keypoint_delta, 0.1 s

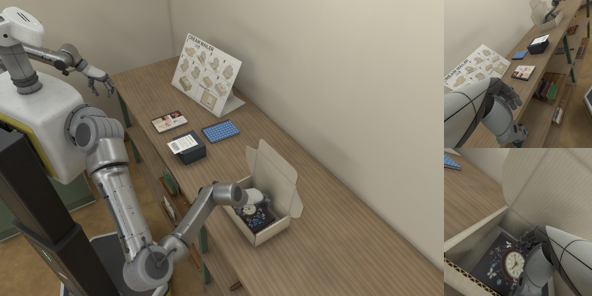R 103 1041 717, 3 100 2, 83 -4 55, 104, tips 8 -14 131, 26 107 135, 7 108 135, -11 108 131. L -588 918 1309, 0 100 0, -100 0 0, 43, tips 14 -21 134, 25 -81 135, 7 -81 135, -11 -81 131. Base. Camera 1056, 0 70 71, 100 1 0

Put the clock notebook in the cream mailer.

R500501499499500502499500502t500500499i500500500m500500501r500500500 L500500500500500500500500500t499500500i500500500 B500500500
